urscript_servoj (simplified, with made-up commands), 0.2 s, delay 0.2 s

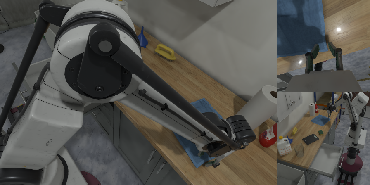R joints 33 33 134 0 90 -19, 570 -350 949, 0 0 -100, -24 -97 0, 35. Torso joints 334. Base. Camera 137 -304 1633, 49 43 -76, 75 -65 11
servoj([0.5750, 0.5776, 2.3340, -0.0014, 1.5678, -0.3342])
rq_move(185)
set_torso([0.334])
set_base([0.000, 0.000, 0.0000])

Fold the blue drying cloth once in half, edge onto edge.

servoj([0.5741, 0.6192, 2.3863, -0.0012, 1.5687, -0.3364])
